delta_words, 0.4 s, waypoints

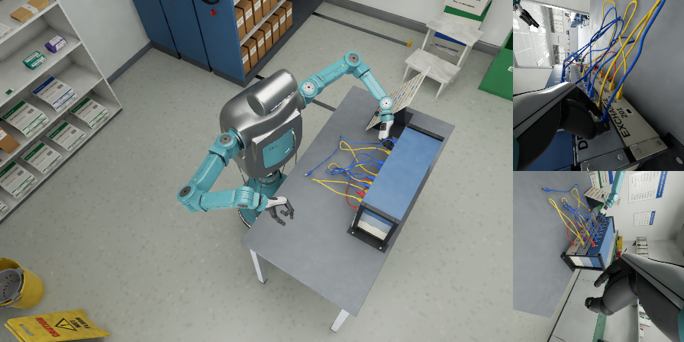R 7 1336 583, 41 76 -51, 79 -1 61, 14, tips 15 26 124, 15 68 126, 6 44 74. L 566 1590 1085, 52 74 -42, 60 3 80, 2, tips 16 -35 124, 16 -58 126, 6 -45 62. Base. Camera 2526, -7 85 52, 100 9 0

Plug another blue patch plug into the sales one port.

R right 0t500500500i500500500m500500500 L left 7 up 1 away 4 tipaway 0 close 2t504467485i507533483m500501501 B500500500
